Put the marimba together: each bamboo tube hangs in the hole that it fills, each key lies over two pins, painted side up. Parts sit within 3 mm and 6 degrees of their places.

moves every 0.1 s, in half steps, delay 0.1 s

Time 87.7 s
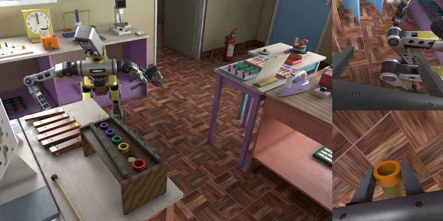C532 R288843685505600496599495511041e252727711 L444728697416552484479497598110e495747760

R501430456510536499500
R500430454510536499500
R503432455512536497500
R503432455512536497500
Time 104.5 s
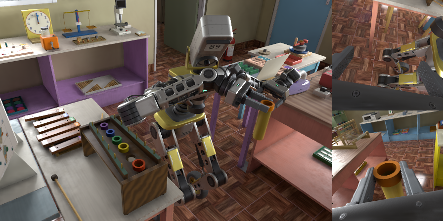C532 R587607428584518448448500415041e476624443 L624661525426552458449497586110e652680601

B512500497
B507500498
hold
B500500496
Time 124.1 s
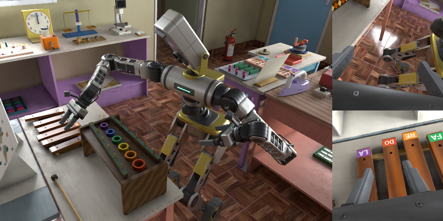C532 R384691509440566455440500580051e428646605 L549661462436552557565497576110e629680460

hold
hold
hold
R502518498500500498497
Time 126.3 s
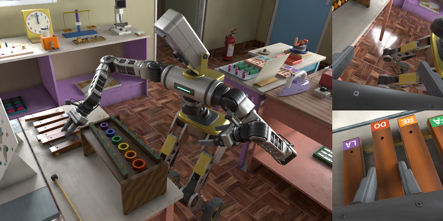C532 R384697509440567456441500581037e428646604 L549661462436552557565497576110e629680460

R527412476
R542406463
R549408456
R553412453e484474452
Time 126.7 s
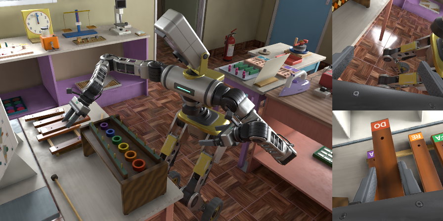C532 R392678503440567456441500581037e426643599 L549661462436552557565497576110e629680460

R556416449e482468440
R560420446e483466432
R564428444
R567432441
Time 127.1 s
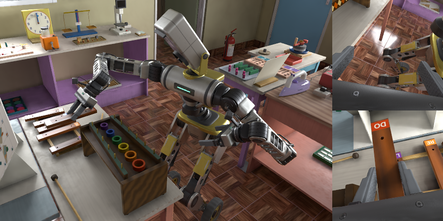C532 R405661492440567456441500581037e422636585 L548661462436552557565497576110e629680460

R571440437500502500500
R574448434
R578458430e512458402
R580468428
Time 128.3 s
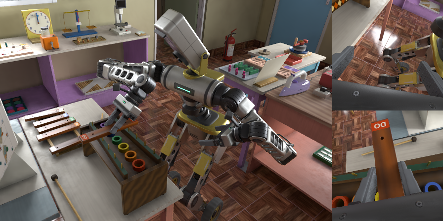C532 R457648446440567457442500581037e443622524 L549661462436552557565497576110e629680460

R586504427
R584506427500500500500
R580510430
R569514439
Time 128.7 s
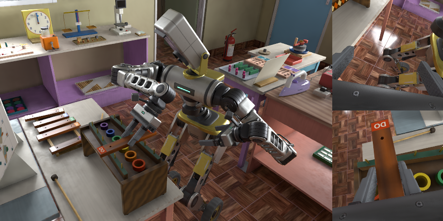C532 R474649430440568458442500582037e462622509 L549661462436552557565497576110e629680460

R544522462498500502500
R518528484
R503522496
hold
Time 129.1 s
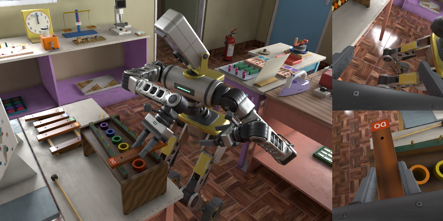C532 R480654425439567457442500582037e470624505 L548661462436552557565497576110e629680460

hold
hold
R498506500
R498512502
R498516502
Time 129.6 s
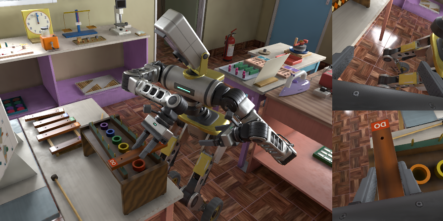C532 R480655425439567457442500582037e469625505 L549661462436552557565497576110e629680460

R500516500
R500516500
R500516500
R500518500
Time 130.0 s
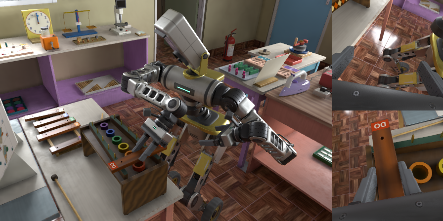C532 R480659425439567457442500582037e468627505 L549661462436552557565497576110e629680460

R500518500
hold
R500502502
hold
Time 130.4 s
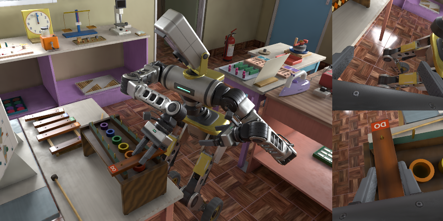C532 R480662425439567457442500582037e468628505 L549661462436552557565497576110e629680460

R500502500502500500500
hold
hold
R500502500500500498513
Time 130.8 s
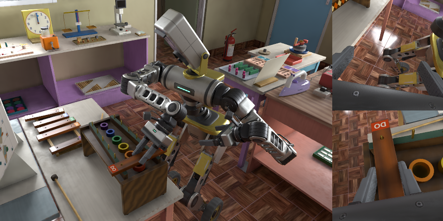C532 R480662425439567457442499582037e468628505 L549661462436552557565497576110e629680460

hold
hold
hold
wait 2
R500480500
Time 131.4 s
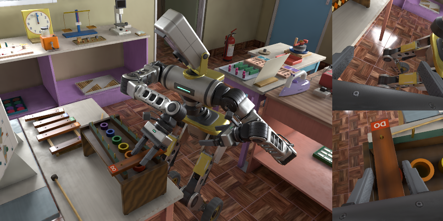C532 R480662425439567457442500582050e468628505 L549661462436552557565497576110e629680460

R497460504
R473456528
R446464551
R426474566500502500500
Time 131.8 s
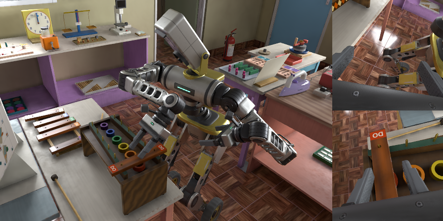C532 R474654431439567457442500582050e461624509 L549661462436552557565497576110e629680460

R422484572
R419490577502504500500
R419492577
R419496577500504500500
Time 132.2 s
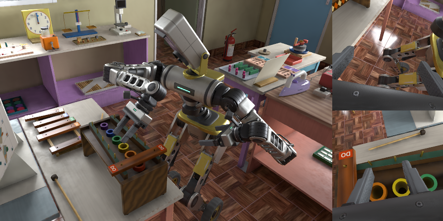C532 R458651447439567458444500583050e444623523 L549661462436552557565497576110e629680460

R419498577
R419498577
R421498574502502500500
R421500574502504500500e455506592
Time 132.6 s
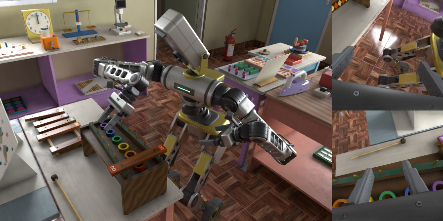C532 R440650463438567459445500583050e430625541 L549661462436552557565497576110e629680460

R419500575e462506597
R419500577500504500500
R421502576
R421506576
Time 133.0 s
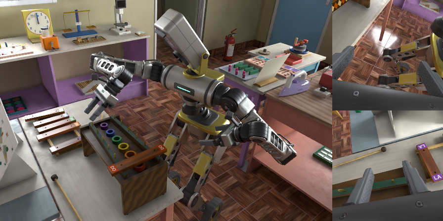C532 R423651479437567461447500585050e423627563 L549661462436552557565497576110e629680460

R419508575500502502500
R419512575500504502500
R421514574
R423518576500502500500
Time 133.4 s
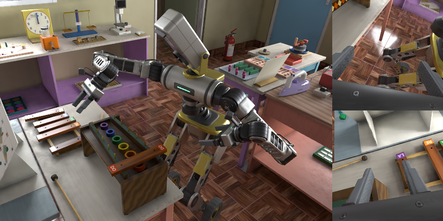C532 R406653495436567462448500586050e422633584 L549661462436552557565497576110e629680460

R421520574500502500500
R421524574
R423526574500502500500
R423530574500504500500
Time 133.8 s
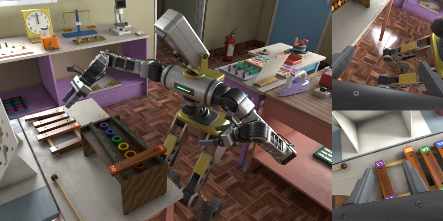C532 R389658511436567462449500586050e427639602 L549661462436552557565497576110e629680460

R424532572
R424536572500502500500
R424538572500502500500
R426540572500504500500
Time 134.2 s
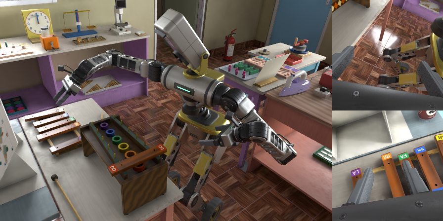C532 R373665527435567463451500587050e433641613 L549661462436552557565497576110e629680460

R428544569
R428546569
R428550567500502500500
R430552567
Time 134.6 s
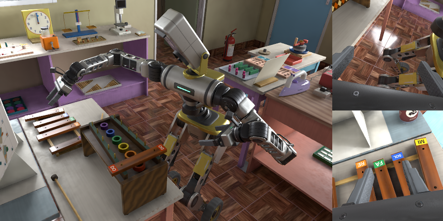C532 R357675541435567464452500588050e436642619 L549661462436552557565497576110e629680460

R431554565500502500500
R437556562
R444558553500502502500
R462552535
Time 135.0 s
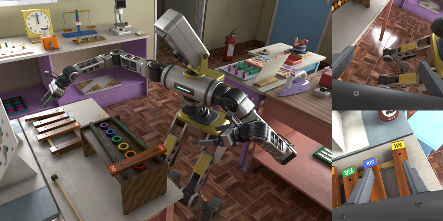C532 R344687555434567465453500588050e436643618 L549661462436552557565497576110e629680460

R482542516500502500500
R495522505
R498508502
hold
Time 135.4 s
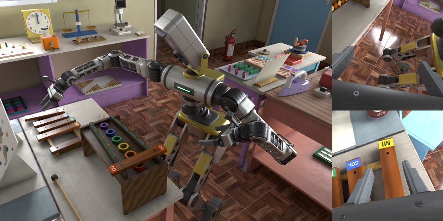C532 R341693557434567466454500589050e435644617 L549661462436552557565497576110e629680460

hold
R502518500
R502536502
R502544502502502500500
R500538502
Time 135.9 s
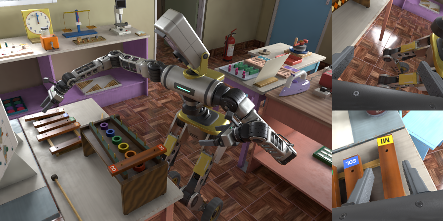C532 R341698557434567466454500589050e435644616 L549661462436552557565497576110e629680460

R500532500
R500524500
R502514500
hold
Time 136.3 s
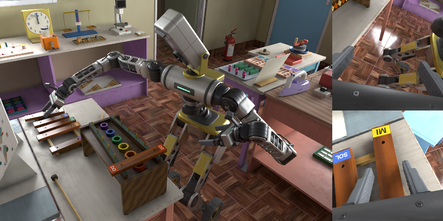C532 R341704557434567467455499589050e434645615 L549661462436552557565497576110e629680460

hold
hold
R498500500500500500460
R498500500500500500460
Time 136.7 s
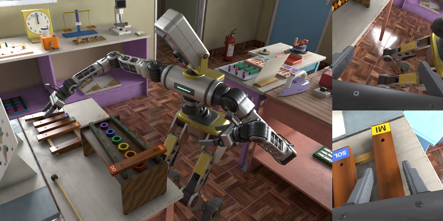C532 R341704557434567467455499589037e434645615 L549661462436552557565497576110e629680460

R500500500500500500463
hold
R500490500
R500474500
R505452495
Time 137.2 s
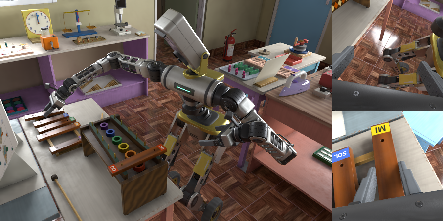C532 R341702557434567467455499589037e434645615 L548661462436552557565497576110e629680460

R515434488
R531426472498498500500
R551428455
R565434442500496500500
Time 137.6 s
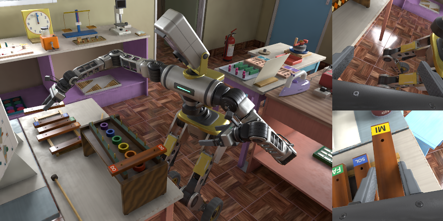C532 R348688552434567466454500589037e437643619 L548661462436552557565497576110e629680460

R571438437
R574440434
R576444432500498500500
R576446430500496500500
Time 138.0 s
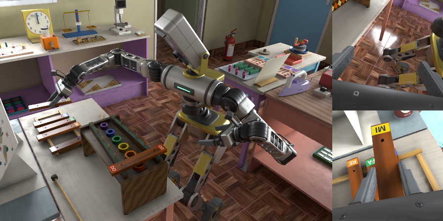C532 R364675538434567465453499588037e437642619 L549661462436552557565497576110e629680460

R576450430500496500500
R576452432498496500500
R578454430
R578458430500498500500e470492449 Le500500500
